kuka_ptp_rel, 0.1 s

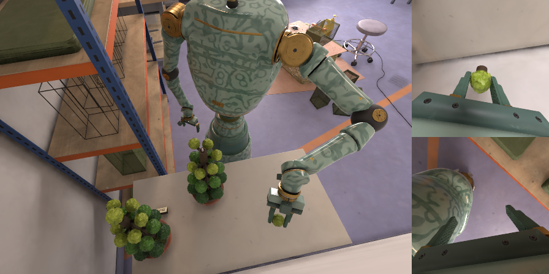R joints 3 25 -93 42 -2 -20 -76, 27 -284 500, 0 1 -100, -1 -100 -1, 110. L joints 37 69 -56 107 57 -66 77, 481 414 923, 51 12 -85, -21 98 0, 42. Torso joints 406. Base. Camera 726 303 1715, -46 -31 -83, -49 87 -5

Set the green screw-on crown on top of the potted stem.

L: PTP_REL {A1 2.08, A2 0.06, A3 0.69, A4 2.67, A5 3.01, A6 -3.14, A7 -0.85}
L: GRIP(38.1)
